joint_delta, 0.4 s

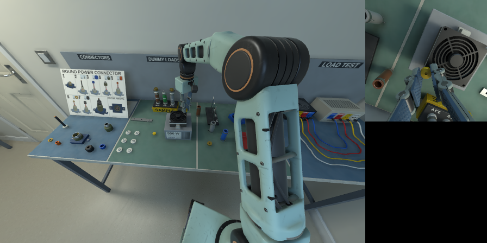R joints -32 35 9 73 -5 72 -19, 488 352 150, 0 1 -100, -87 50 0, 18. Torso joints 302. Camera -5 166 589, 64 27 -72, 38 -92 0

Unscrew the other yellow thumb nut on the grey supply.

R566511607496436513036492
